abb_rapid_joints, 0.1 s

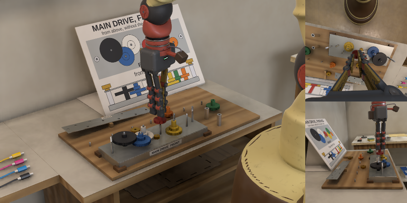R joints 15 12 34 100 0 34 -12, 519 -131 119, 0 0 -100, 6 100 0, 11. Torso joints 267. Camera -222 885 732, 54 -72 -43, -81 -59 -3
MoveAbsJ [15.1,12.3,34.3,99.6,0.2,33.7,-11.9], vmax, fine, tool0;
g_MoveTo 11.2;
Set_torso [266.5];

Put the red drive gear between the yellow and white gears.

MoveAbsJ [15.1,12.7,34.6,99.5,0.2,33.2,-12.0], vmax, fine, tool0;
g_MoveTo 0.4;
